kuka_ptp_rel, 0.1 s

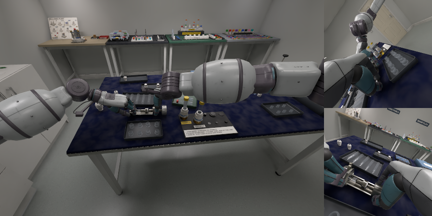R joints 128 34 -105 107 51 -59 90, 790 20 39, 0 20 -98, 100 3 0, 24, tips 21 27 153, 22 87 154, 9 56 78. L joints 92 56 -61 99 117 -51 -72, 752 156 41, 25 -35 -90, 3 94 -35, 1, tips 22 -45 153, 23 -78 155, 9 -54 84. Torso joints 296. Base. Head -1 40. Camera 258 -2 495, 76 -2 -65, -2 -100 0

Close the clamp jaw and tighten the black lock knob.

R: GRIP(8.9)
R: SET_thumb({thumb_x 1.1, thumb_y 0.6, thumb_z 0.1})
L: PTP_REL {A1 -2.97, A2 -0.29, A3 2.38, A4 -1.31, A5 5.75, A6 0.22, A7 -5.25}
L: GRIP(0.5)
L: SET_thumb({thumb_x 0.4, thumb_y -2.6, thumb_z -1.1})
L: SET_index({index_x 0.5, index_y 2.2, index_z -1.0})
L: SET_middle({middle_x 0.0, middle_y -0.1, middle_z -1.3})
